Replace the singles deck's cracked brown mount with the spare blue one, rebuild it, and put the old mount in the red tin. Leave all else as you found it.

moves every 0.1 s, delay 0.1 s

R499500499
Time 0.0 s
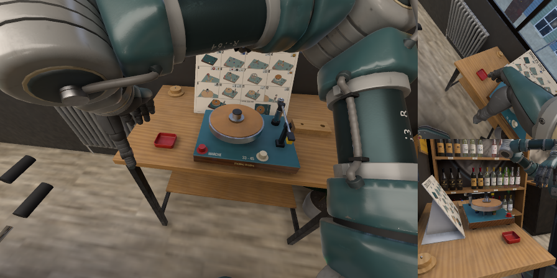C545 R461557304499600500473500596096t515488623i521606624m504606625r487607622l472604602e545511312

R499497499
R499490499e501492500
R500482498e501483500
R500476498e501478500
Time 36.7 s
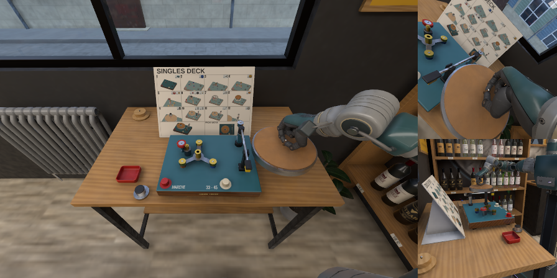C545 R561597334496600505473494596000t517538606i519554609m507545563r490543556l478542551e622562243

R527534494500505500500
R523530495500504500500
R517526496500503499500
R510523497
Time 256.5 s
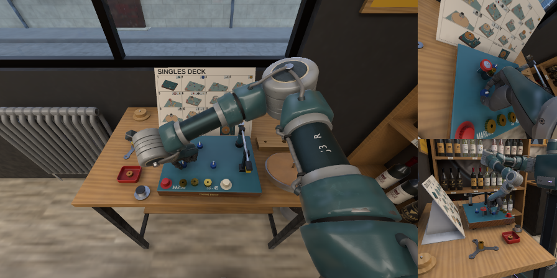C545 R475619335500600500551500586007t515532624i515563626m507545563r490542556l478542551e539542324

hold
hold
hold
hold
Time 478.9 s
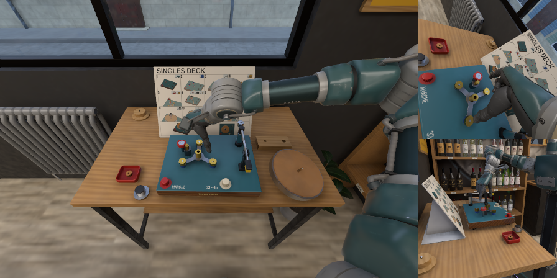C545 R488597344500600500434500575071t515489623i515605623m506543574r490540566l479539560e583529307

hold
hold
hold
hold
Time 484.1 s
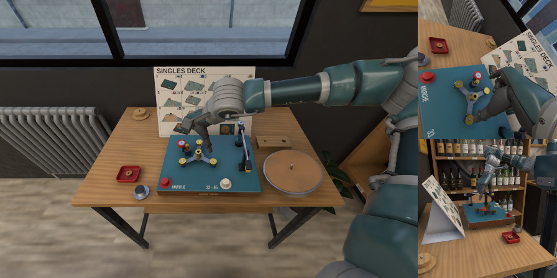C545 R492597344500600499436501577059t515496624i515597625m506543574r490540566l479539560e589531304

R546494493497509501500t500510493i500493493
R551493493496509500500t500505493i500496493e540515464
R553493493496510500500t500503494i500496493e539518460
R553493493496510501500t500503494i500498497e536524458
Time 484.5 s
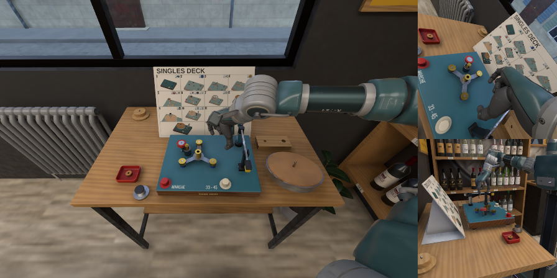C545 R512594341498600495446504584040t515508618i515584617m506543574r490540566l479539560e605537289

R554493492496510501500t500506498i500497500r500500499l500500499
R554495492496510501500t500502497i500500499r500499500l501500500
R554498493496511501500
R554504494496511500500
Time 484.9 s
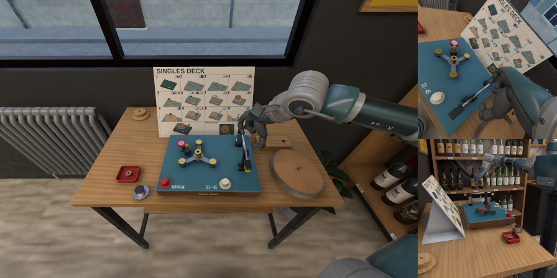C545 R535593339494599490460507591034t516513614i515581614m506543574r490540566l479539559e617552271

R554510493496510501500
R554513493497510501500r500501500
R554514493497510501500e504536463
R553514493497510501500e501533466
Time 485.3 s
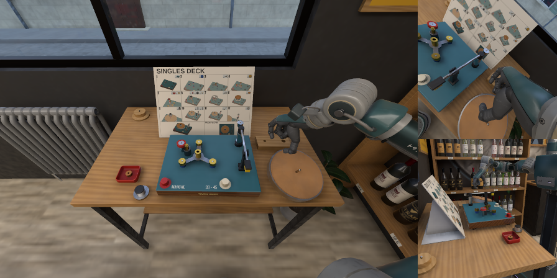C545 R559597336490599486474511596036t516512613i515582613m506543574r490540566l479539560e620567254

R551516493497509502500e499528468
R543520493497508501500e498520474
R533522495498506500500e498514480
R518523497499504500500e498509487
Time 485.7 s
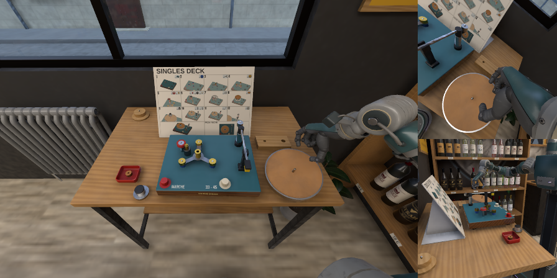C545 R579605334485597483486514598036t516512613i515582613m506543574r490540566l479539560e620576243

R505522498e499504491
R499513499e499502497
hold
R499499500
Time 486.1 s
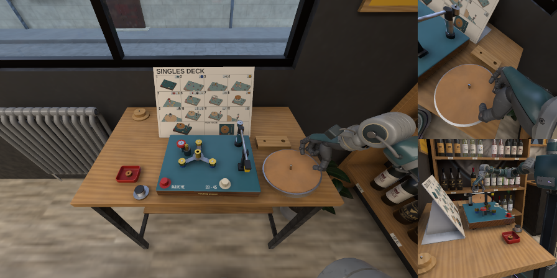C545 R582612333484597483488515598036t516512613i515582613m506543574r490540566l479539560e619578241

hold
hold
hold
hold
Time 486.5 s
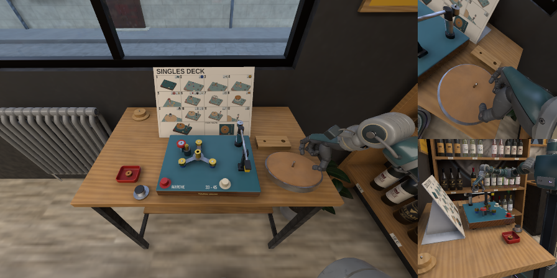C545 R582612334484597483488515598036t516512613i515582613m506543574r490540566l479539560e619578241

hold
hold
hold
hold
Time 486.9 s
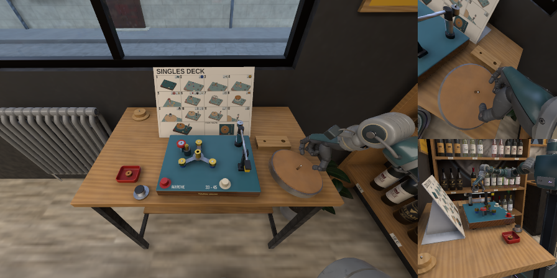C545 R582612334484597483488515598036t516512613i515582613m506543574r490540566l479539560e619578241

R499499500
hold
hold
hold
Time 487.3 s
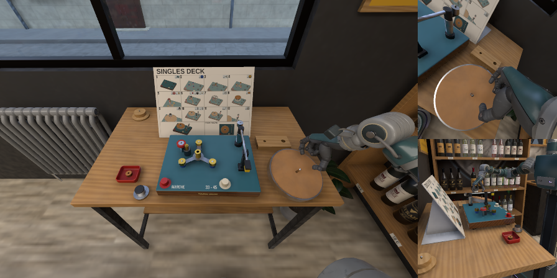C545 R582612334484597483488515598036t516512613i515582613m506543574r490540566l479539560e619578241

hold
hold
hold
hold
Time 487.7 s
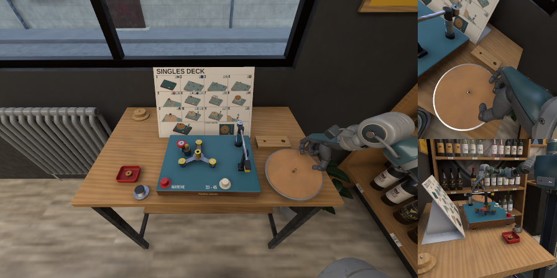C545 R582612334484597483488515598036t516512613i515582613m506543574r490540566l479539560e619578241

hold
hold
hold
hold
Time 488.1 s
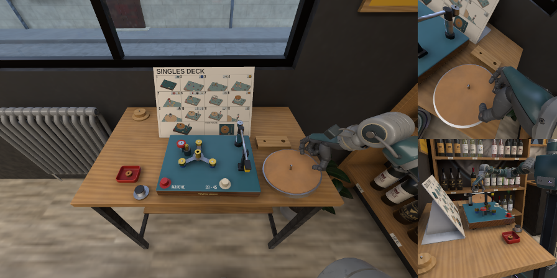C545 R582612334484597483488515598036t516512613i515582613m506543574r490540566l479539560e619578241

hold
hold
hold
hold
